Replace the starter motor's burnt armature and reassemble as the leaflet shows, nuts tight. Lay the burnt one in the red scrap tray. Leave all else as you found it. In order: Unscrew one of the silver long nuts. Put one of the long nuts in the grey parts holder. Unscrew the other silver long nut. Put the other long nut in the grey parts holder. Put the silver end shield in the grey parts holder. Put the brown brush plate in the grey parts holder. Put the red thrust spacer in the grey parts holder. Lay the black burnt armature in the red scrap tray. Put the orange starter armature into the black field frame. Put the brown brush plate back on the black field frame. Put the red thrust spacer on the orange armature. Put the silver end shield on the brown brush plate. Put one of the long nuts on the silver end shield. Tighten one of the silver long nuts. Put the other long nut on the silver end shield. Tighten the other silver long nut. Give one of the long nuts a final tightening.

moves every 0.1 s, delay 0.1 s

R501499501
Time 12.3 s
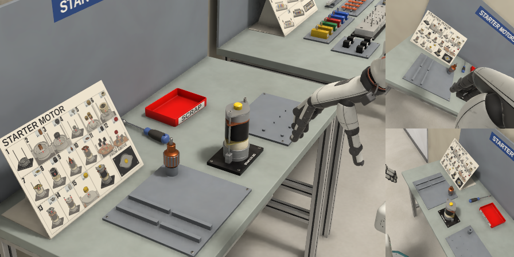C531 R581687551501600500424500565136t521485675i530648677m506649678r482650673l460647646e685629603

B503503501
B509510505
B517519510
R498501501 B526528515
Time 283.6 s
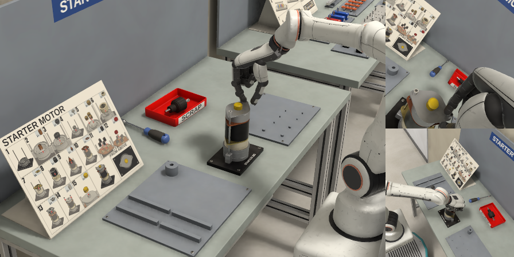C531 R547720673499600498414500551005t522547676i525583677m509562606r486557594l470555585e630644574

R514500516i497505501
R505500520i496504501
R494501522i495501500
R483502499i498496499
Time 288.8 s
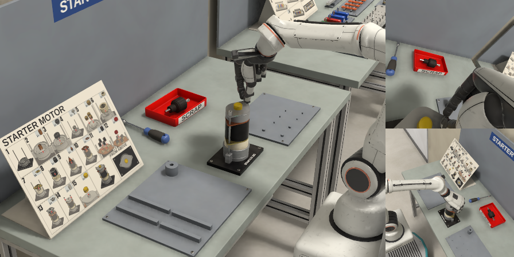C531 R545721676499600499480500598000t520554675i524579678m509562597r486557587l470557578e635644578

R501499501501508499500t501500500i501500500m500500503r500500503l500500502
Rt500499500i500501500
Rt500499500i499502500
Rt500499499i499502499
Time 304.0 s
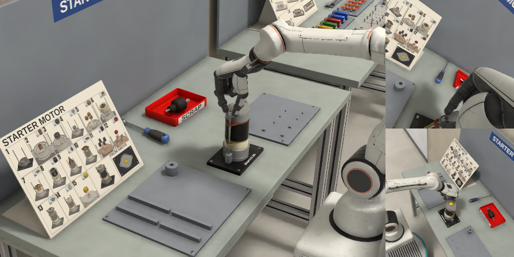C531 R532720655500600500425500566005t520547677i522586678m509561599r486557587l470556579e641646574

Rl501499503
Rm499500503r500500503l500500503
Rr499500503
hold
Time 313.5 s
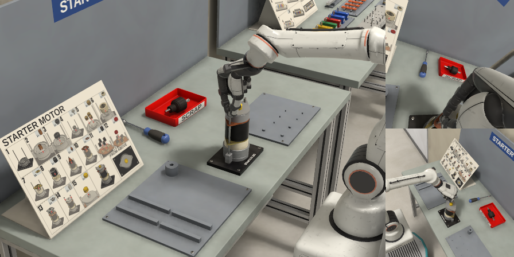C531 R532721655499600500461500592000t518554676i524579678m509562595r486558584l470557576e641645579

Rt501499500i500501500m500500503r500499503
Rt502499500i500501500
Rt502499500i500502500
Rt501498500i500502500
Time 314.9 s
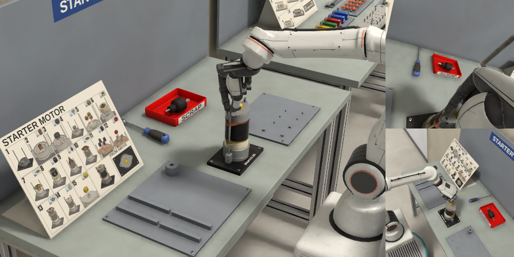C531 R532720655500600500464500593006t521547676i522586679m509562605r486557593l470557583e640645580

R501486501500496500500t501490500i499510499l500499501
R501475500500492500500t500485500i499515500
R501467500500488500500t500488500
R502463502500485500500
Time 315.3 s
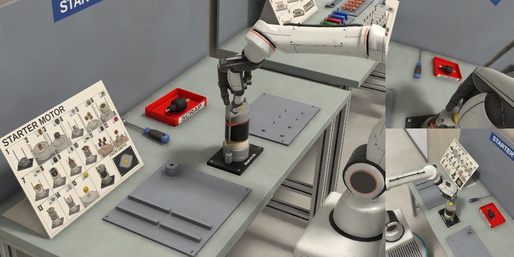C531 R532713655500600500456500590023t521535676i522598678m509562606r486557593l469556584e642646578

R505464507500483500500
R509469513499483501500i500501500
R512474518499483501500
R515480521500483500500
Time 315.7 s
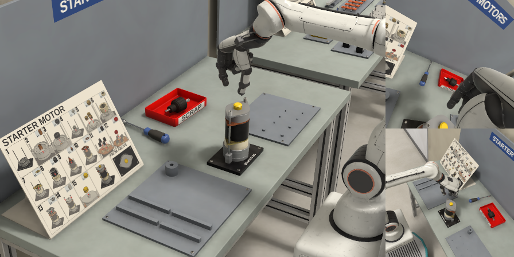C531 R534700658500600500437500577029t521531676i522601678m509562606r486557593l470556584e641646574

R518486525500483500500
R520491528500483500500
R522496530500484500500
R522499530500486500500
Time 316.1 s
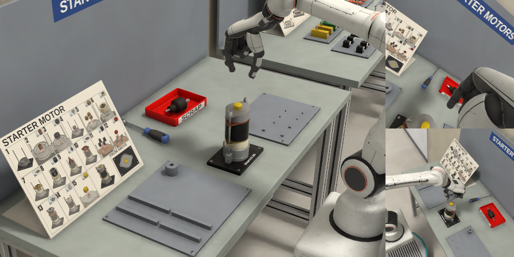C531 R543692670500600500417500555030t521531676i522602678m509562606r486557593l470556584e632644574

R518501525500490500500
R513501518500494499500
R506500508500497499500
hold
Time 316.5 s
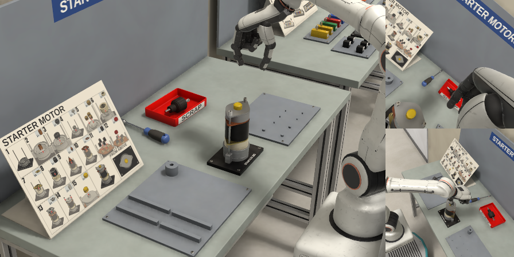C531 R549692679500600500410500543030t521531676i522602678m509562606r486557593l470556584e627643579

R500500499
hold
hold
hold
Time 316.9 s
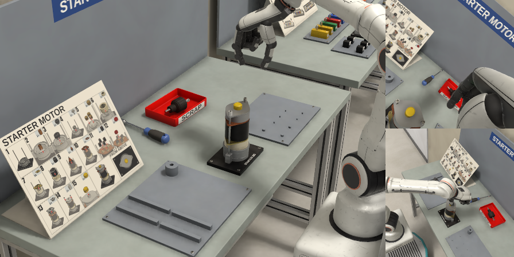C531 R549692679500600500410500543030t521531676i522602678m509562606r486557593l470556584e627643579

hold
hold
hold
hold
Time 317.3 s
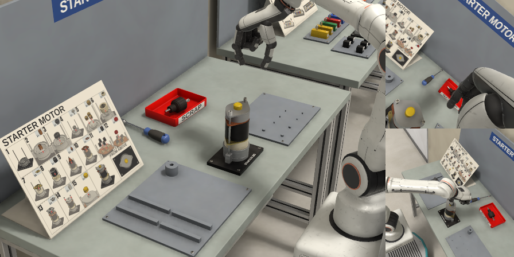C531 R549693679500600500410500543030t521531676i522602678m509562606r486557593l470556584e627643579

hold
hold
hold
hold
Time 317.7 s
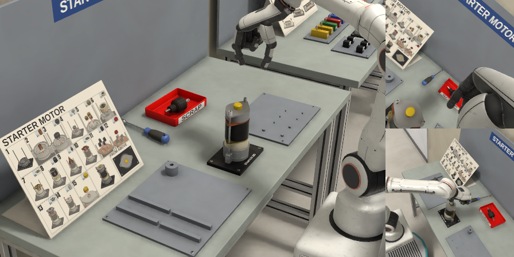C531 R549693679500600500410500543030t521531676i522602678m509562606r486557593l470556584e627643579

done
